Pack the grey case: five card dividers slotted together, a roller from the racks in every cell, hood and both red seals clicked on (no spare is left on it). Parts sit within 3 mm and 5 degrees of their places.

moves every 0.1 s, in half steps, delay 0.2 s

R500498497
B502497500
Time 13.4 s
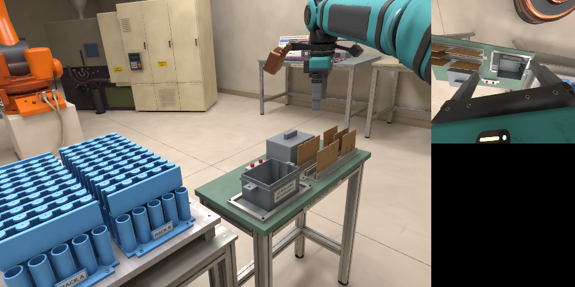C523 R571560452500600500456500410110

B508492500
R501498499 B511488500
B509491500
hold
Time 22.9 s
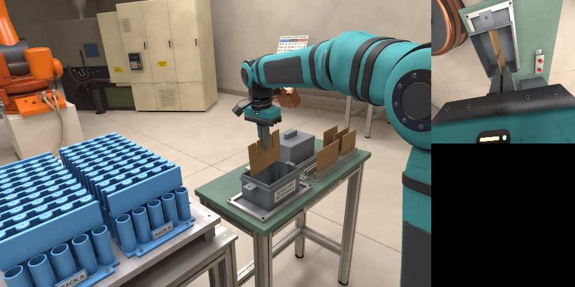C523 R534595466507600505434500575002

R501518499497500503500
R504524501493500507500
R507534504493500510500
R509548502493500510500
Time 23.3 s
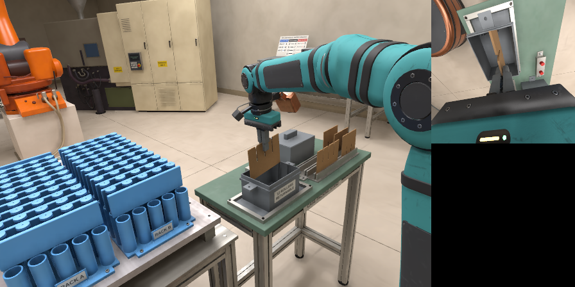C523 R534599466506600504434501575002

R509558502496500507500
R506566500
R501566499499500501500
R500558497
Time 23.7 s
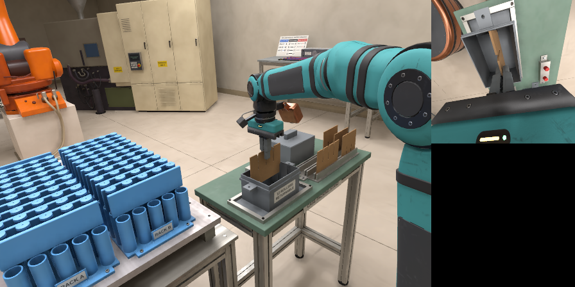C523 R535608467501600501434500575002

R500546497
R501532499
R501522499
R501510499
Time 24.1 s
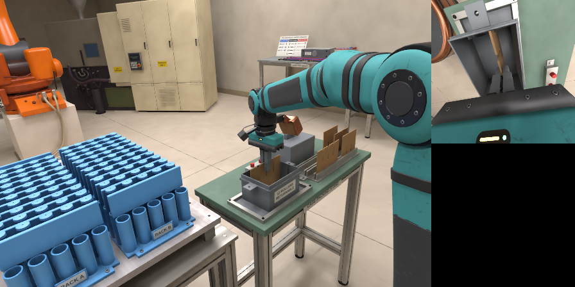C523 R535619467500600500434500575002

hold
hold
R500498497
hold
hold
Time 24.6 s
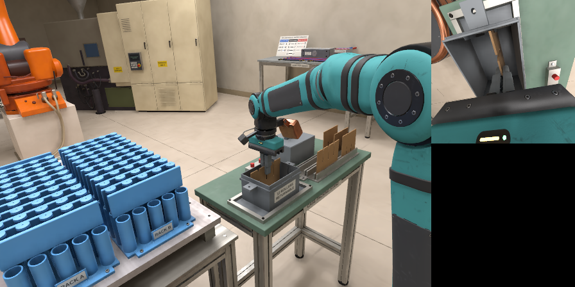C523 R535621467500600500434500575002

hold
R501498499500500500522
hold
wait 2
R501482496
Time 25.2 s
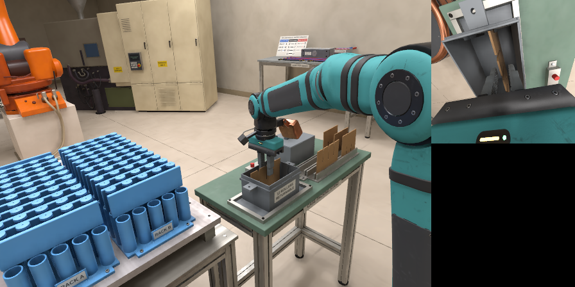C523 R535621467501600500434500575024

R501460496
R506430500
R513410504
R537416515
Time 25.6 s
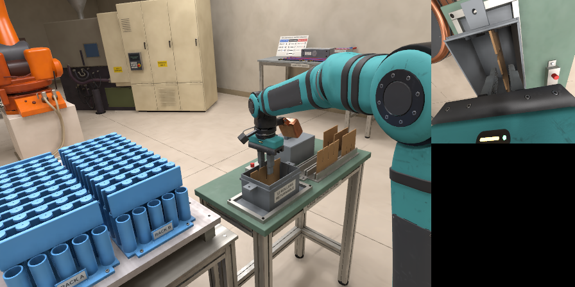C523 R535619467501600500434501575024

R568444530
R600476545
R617496553
R626502556
